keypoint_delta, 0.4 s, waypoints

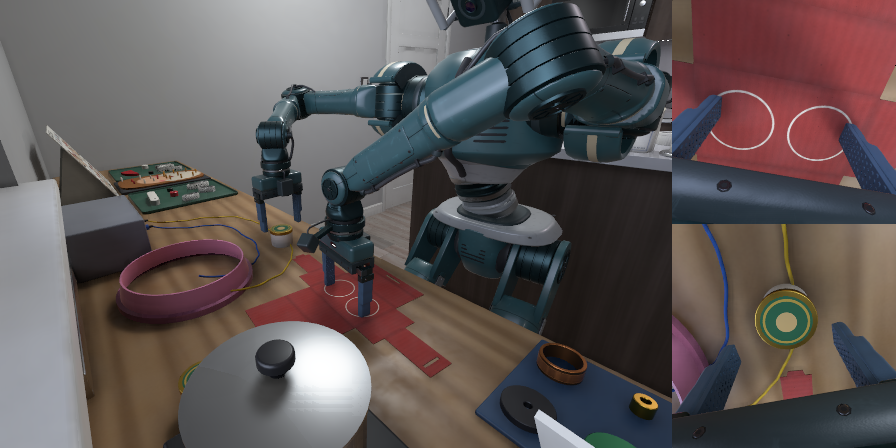R -144 300 764, 0 100 0, 77 0 64, 85. L 9 354 527, -1 100 0, -52 0 85, 108. Base. Camera 1147, -1 38 93, 100 3 0

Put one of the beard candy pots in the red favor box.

R500500498500501500499501501 L501474500502501506504500496 B500500500
